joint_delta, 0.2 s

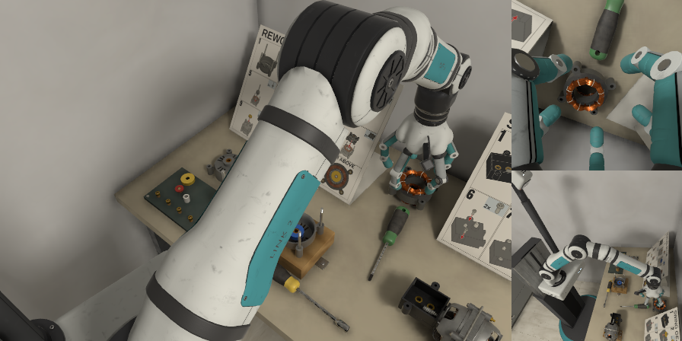R joints -12 48 77 0 55 -62, 689 137 131, 0 0 -100, 27 96 0, 90, tips 0 -53 146, 50 -16 146, 31 43 146, -31 43 146, -51 -16 146. Torso joints 688. Base. Camera 70 -178 817, 39 57 -73, 79 -61 -6

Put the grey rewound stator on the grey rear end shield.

R500500499500501500507t500495502i510497502m503504502r497504502l491497502 B500500500
